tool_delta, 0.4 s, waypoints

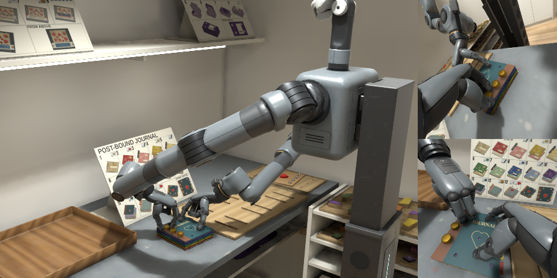R -38 759 1618, -37 85 -37, -66 4 75, 50, tips 20 1 124, 28 91 126, 6 44 74, -13 41 65. L -122 754 1577, 6 100 2, -94 6 -33, 14, tips 17 -32 123, 25 -62 124, 6 -62 124, -14 -43 56. Base. Camera 806, 1 27 96, 100 -3 0

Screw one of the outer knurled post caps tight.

R494501507500498500502t497498500i500502500m500500500r500500500 L500500500498497413510t499505499i500493500m500493500r500501503 B500500500
